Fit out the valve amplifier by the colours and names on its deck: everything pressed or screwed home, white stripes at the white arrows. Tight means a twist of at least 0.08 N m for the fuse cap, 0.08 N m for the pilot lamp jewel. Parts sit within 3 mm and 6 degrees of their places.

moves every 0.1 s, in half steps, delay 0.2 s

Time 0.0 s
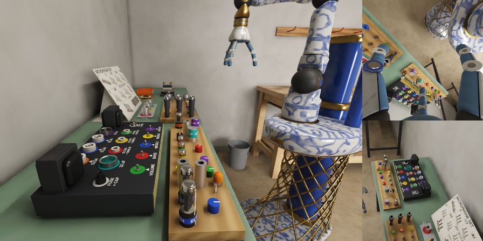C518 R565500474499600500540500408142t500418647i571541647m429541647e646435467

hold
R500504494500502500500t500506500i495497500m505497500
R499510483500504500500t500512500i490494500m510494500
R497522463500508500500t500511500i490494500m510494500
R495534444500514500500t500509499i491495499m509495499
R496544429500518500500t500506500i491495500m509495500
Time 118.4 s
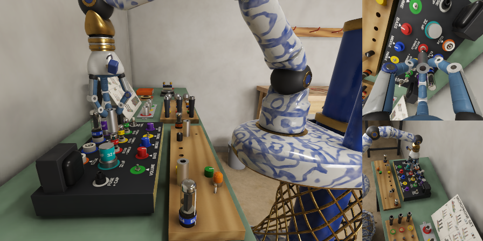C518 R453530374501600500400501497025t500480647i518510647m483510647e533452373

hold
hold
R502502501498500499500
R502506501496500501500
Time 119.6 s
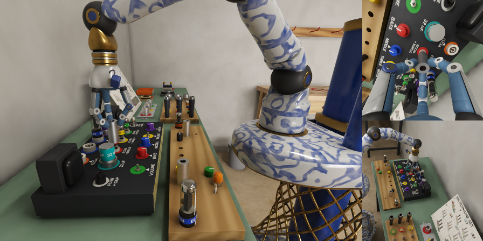C518 R453540374500600498400500497025t500480647i519510647m483510647e531454373

R502518501
hold
hold
hold
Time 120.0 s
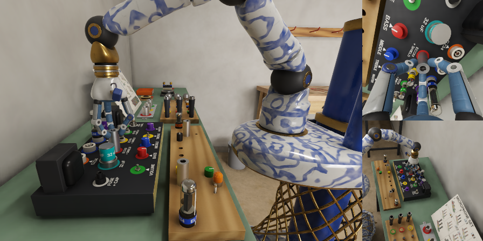C518 R453546374500600498400500497025t500480647i519510647m483510647e530456372

Rt500512494i485492492m514491492
R500502500t500526485i469483478m530482478
Rt500536474i458476460m542475460
Rt500537472i458475457m542475456
R500500500m542476458
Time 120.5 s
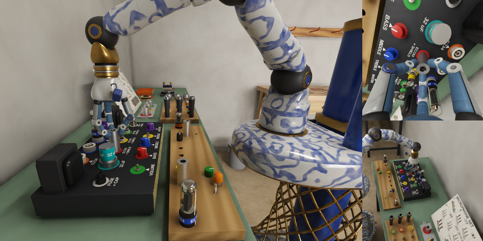C518 R453546374500600498400500497021t500482645i517510645m484509646e530456372

Rt500536473
R500500500t500535474
R500502500m541475458
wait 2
R500510500
R500518500
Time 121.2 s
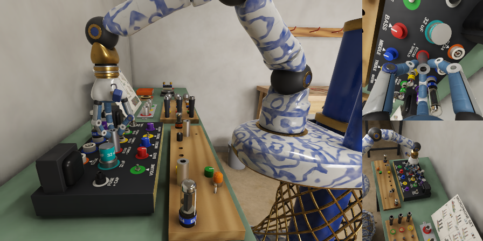C518 R453546374500600498400500497021t500483645i517510645m485509645e530456372

R500524500
R500530500
R500530500
Ri458475459
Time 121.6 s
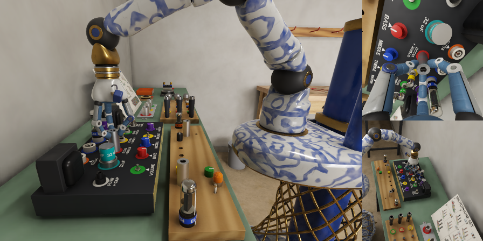C518 R453547374499600498400499497020t500483644i517510645m485509645e530456372

R499528497
hold
R499526497
R498516499
R498506499
R498502499
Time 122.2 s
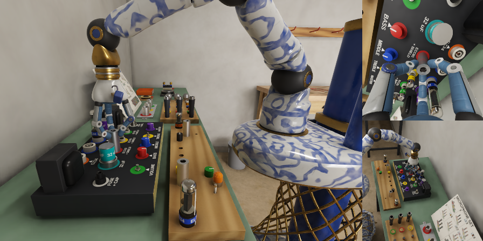C518 R453547374499600498400499497020t500483644i516510645m485509644e530456372

R501498498
R501496498
hold
hold
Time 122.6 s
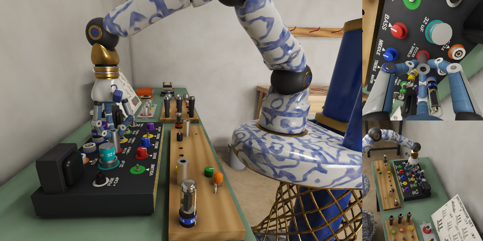C518 R453546374500600498400500497020t500482644i516510645m485509645e530456373

Rt500520490i475485484m525485483
Rt500501500i499500500m501500500
Rt500499500i501500500m500501500
Rt500499499m500500499
Ri500500499
hold
